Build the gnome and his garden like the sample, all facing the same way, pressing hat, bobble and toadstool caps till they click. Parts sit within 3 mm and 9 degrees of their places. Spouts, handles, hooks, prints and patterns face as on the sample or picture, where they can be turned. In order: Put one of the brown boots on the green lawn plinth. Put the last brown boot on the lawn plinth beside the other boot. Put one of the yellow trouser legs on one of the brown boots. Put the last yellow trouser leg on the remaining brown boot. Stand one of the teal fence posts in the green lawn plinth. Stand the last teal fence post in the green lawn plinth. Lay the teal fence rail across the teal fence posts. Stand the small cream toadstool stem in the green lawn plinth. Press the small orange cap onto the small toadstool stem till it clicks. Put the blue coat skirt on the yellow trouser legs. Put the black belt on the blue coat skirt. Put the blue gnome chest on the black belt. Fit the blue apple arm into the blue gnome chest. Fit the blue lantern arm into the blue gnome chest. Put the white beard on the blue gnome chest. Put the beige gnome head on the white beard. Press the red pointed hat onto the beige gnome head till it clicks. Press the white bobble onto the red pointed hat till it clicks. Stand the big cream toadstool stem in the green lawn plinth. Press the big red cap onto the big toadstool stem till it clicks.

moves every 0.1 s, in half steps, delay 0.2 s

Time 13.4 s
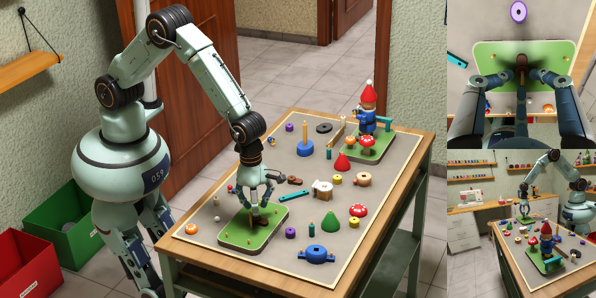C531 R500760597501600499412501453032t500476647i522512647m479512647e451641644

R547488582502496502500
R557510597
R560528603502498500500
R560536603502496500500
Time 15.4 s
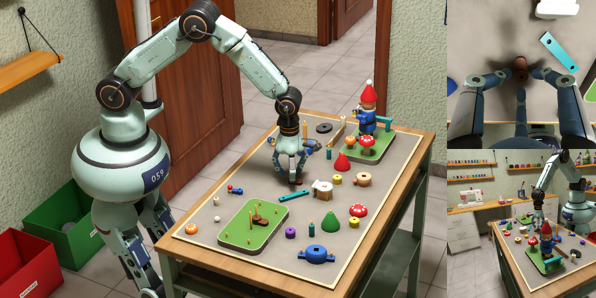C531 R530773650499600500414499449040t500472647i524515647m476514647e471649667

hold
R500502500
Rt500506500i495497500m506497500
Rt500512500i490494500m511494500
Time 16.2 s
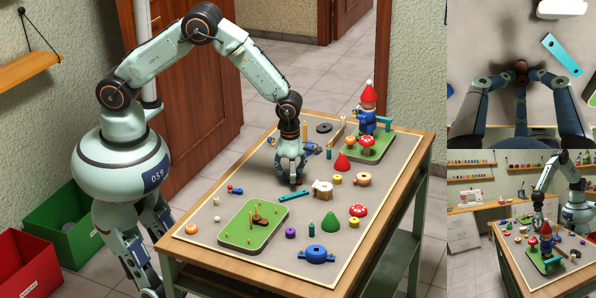C531 R530775650499600500414499450024t500481647i518511648m483510647e473650666

Rt500510495m513493493
Ri487493493
Rm513494494
hold
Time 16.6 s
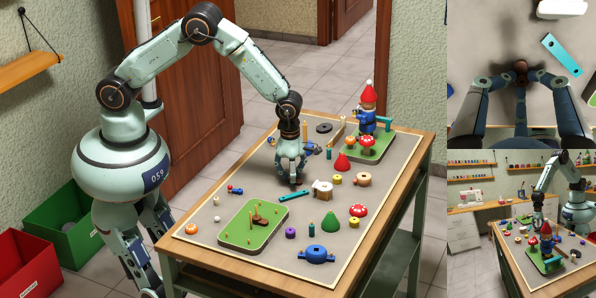C531 R530775650499600500414499450021t500482646i517510646m483509646e473650666

hold
R499478496
R494454487
R479440463500502500500
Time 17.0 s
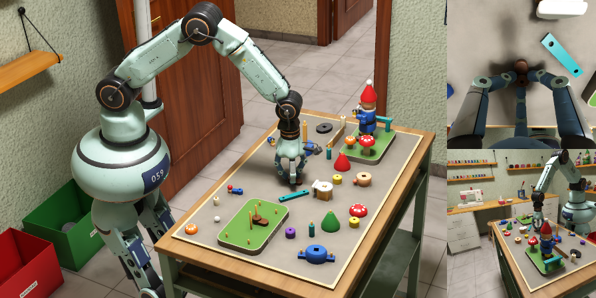C531 R530775650499600500414499450021t500482646i517510646m483509646e473650666

R463438438
R453442418500504500500
R448450409
R449456407498504502500
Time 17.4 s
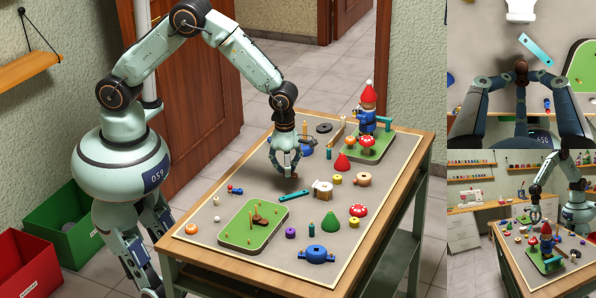C531 R524762640500600500413500451021t500482646i517510646m483509646e466643664

R445458404498506502500
R445462404
R445464404500504500500
R444468402500504500500
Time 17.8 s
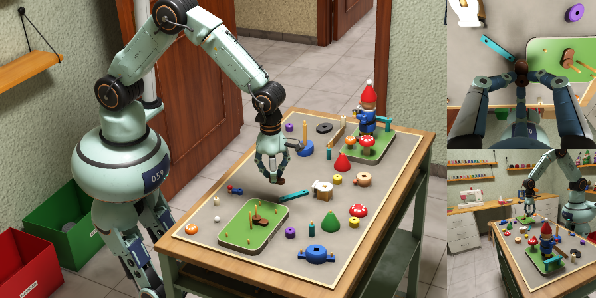C531 R513752620500600500411500454021t500482646i517510646m483509646e456637657

R445476404498504500500
R450492411498504502500
R459510425m513495494
R473526450500502500500
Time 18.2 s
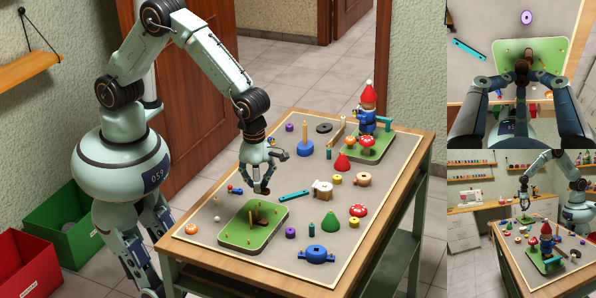C531 R500746597500600500410500457021t500482646i517510646m483509646e448636647

R486534475
R496524491
hold
hold
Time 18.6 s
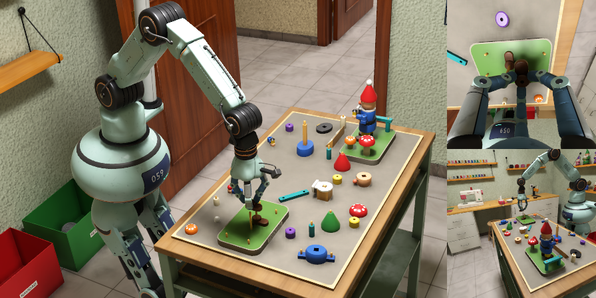C531 R496752590500600500410500457021t500482646i517510646m484509646e448640642

hold
R498504502496500501500
R497510504496498501500
R499520504
R500528502
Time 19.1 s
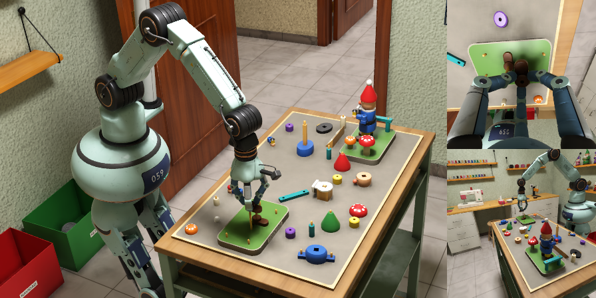C531 R496753589500600498410499457021t500482646i517510646m484509646e448640642

R500540500
R500550500
R500556502
R500552502
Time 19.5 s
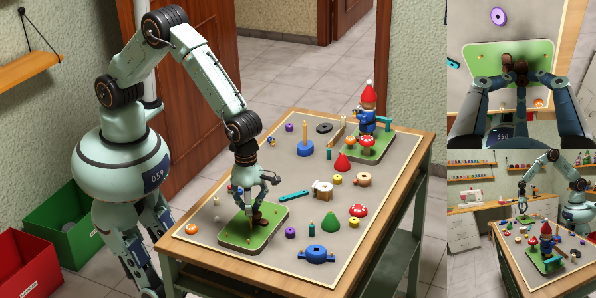C531 R496759590500600498410499457021t500482646i517510646m484509646e450642641

R500534500
R500514500
hold
hold
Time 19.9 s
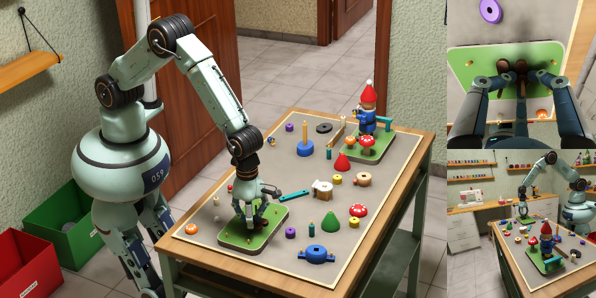C531 R496769590500600498410499457021t500482646i517510646m484509646e453647638

hold
Rt500506497i490494495m510496495
R500498500498500500500t500502499i497498499m503499499
R500496500t500499500i501501500m499501500
R500496500t500497500i502502500m497502500
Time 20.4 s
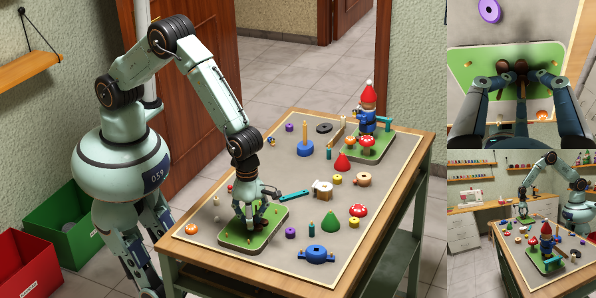C531 R496769590500600498410499457022t500482646i517510646m484509646e453647638

R500496500m498501500
hold
Rt500499500m499501500
Rt500498500
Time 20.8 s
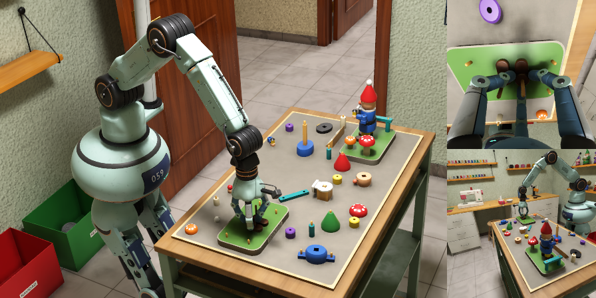C531 R496768590500600497410499457027t500479646i519512646m481511646e453647638

R500496500
R500474500i501500500m499500500
R500448502
R505430505
R518426514500502502500t500494500i505503500m495503500
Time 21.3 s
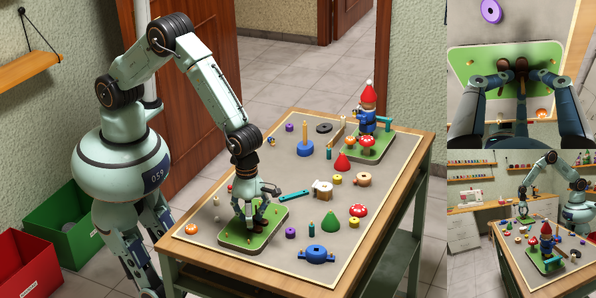C531 R496766590500600497410499457030t500477646i520512646m480512646e452645639

R546438535
R571458556500502500500
R589476568502504500500
R595490575
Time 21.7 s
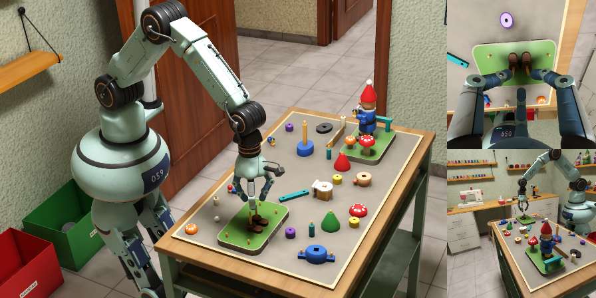C531 R500751594499600497409498458038t500473646i523514646m477513646e450639645

R597500576502504498500
R599502576502504498500t500500501
R599506578502504498500
R599508578502504498500
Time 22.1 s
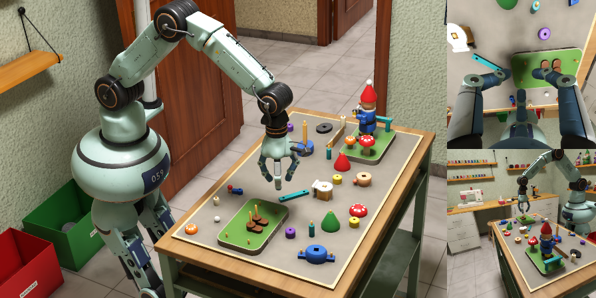C531 R520748610499600497408498460042t500471646i525515646m475514646e458642652

R597510576
R599514576502504498500
R595524575
R592538573500504498500
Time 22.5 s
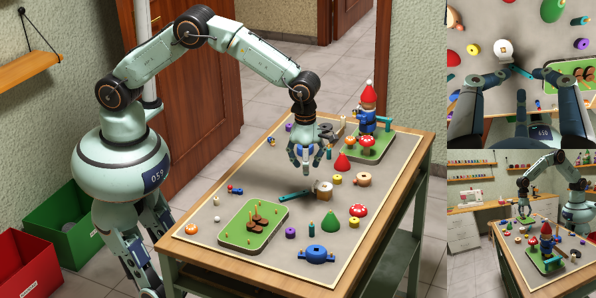C531 R541749627499600499407499462042t500471647i525515646m475514646e470651659

R578554560
R557564544502502498500
R534564525
R515552509
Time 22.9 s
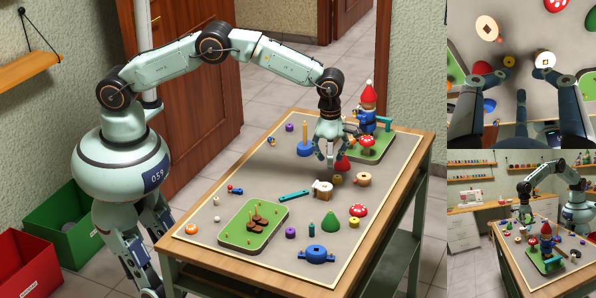C531 R560757642499600499406499465042t500471647i525515646m475514646e482667665

R504528503
R500508500
R500500500
hold
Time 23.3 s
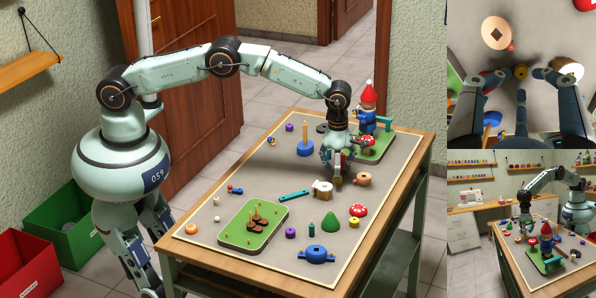C531 R565768645499600500406499465042t500471647i525515646m475514646e486677666

R500502500
R500514500
R500526500
R500528500
R500524500
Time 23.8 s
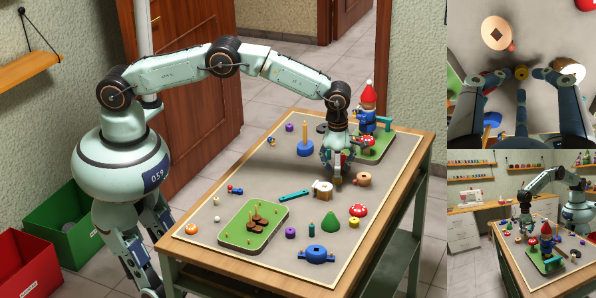C531 R565769645500600500406500465042t500471647i525515646m475514646e487677666

R500520500
R500514500
R500508500
hold
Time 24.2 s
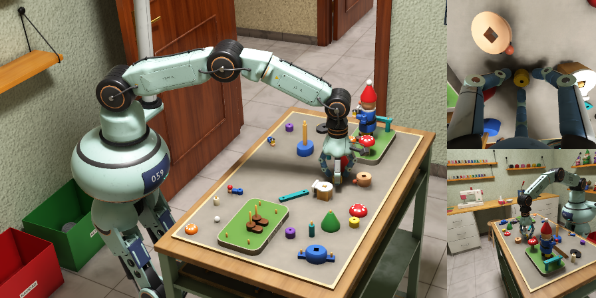C531 R565775645499600500406500465042t500471647i525515646m475514646e487680666

hold
Rt500513500i490494500m510494500
hold
Rt500506499i490494500m509495500
